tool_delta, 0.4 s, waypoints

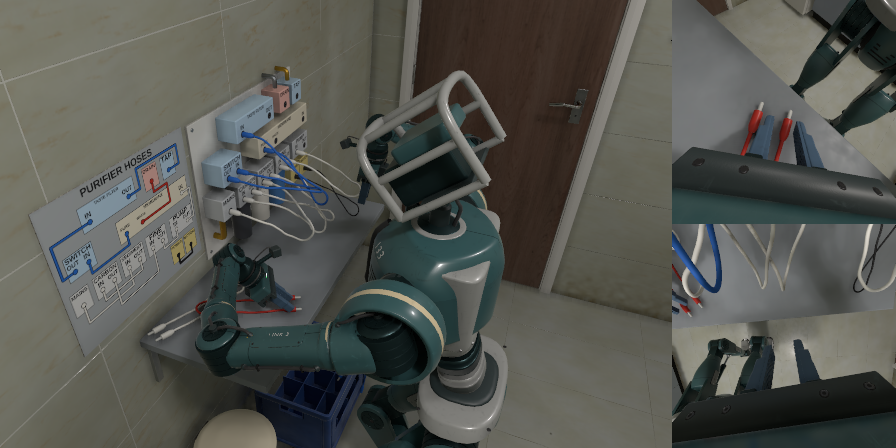R 84 711 1202, -16 99 6, 26 -1 97, 28. L -116 893 967, 63 77 13, 19 1 -98, 28. Base. Camera 1763, 1 56 83, 100 -1 0

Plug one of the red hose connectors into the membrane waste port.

R500500500 L502502506492497509500
